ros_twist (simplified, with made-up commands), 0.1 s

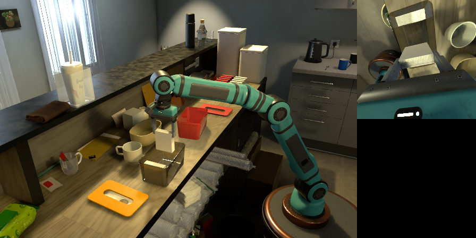R 814 345 204, 0 -1 -100, 97 -25 0, 81. Base. Camera 553 1386 774, 17 -89 -43, -98 -18 -2

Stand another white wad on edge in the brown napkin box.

twist: {linear: {x: 0.033, y: 0.109, z: 0.004}, angular: {x: 0.00, y: 0.00, z: 0.00}}
gripper: {position: 0.080}
cmd_vel: {linear: {x: 0.000, y: 0.000}, angular: {z: 0.00}}
